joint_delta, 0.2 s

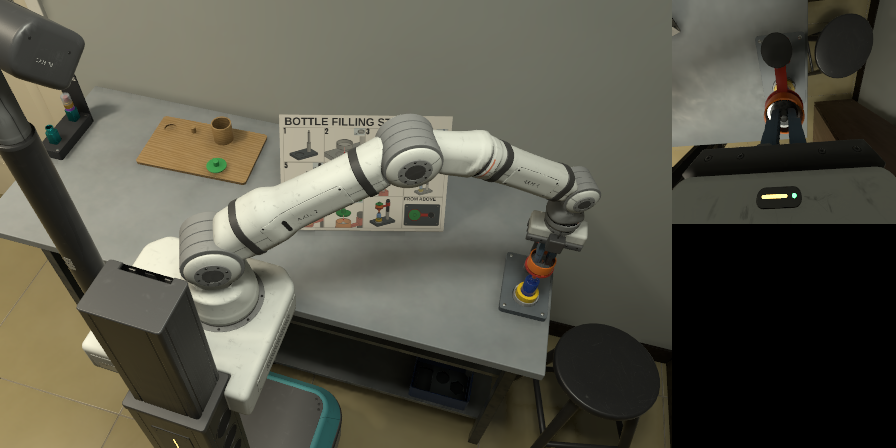R joints 63 55 65 0 60 -65, 372 -614 175, 1 0 -100, 3 -100 0, 11. Torso joints 579. Base. Camera -490 -409 1246, 59 19 -78, 31 -95 1

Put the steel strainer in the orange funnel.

R500504501500495500497 B500500500
